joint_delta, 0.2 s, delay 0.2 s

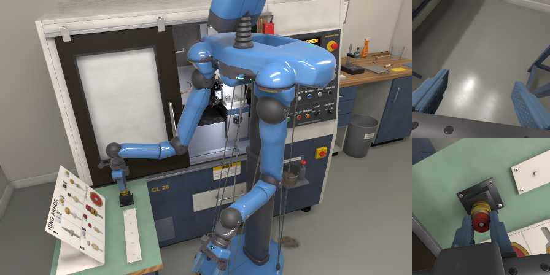R joints 18 18 88 0 -105 -165, 521 -357 98, 0 0 -100, 54 84 0, 26. L joints 16 -12 117 3 -60 158, 495 325 126, 68 15 -72, -1 -98 -21, 94. Torso joints 802. Base. Camera 821 856 1068, -49 -70 -52, -81 59 -5

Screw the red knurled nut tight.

R500501495500503479474 L499501499499500501500
